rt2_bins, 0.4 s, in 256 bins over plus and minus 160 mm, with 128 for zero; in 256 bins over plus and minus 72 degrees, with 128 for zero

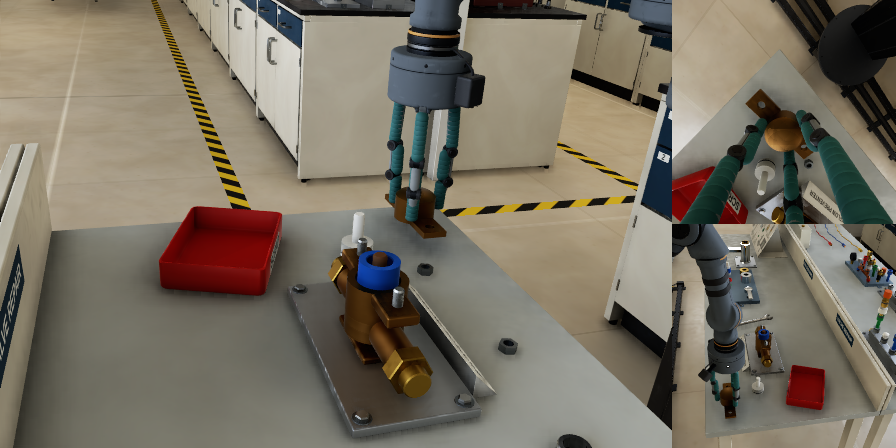R 475 -119 49, 0 0 -100, -100 -1 0, 53. Camera 837 646 396, -28 -86 -42, -96 29 6

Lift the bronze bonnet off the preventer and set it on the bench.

0 127 127 110 128 128 128 168
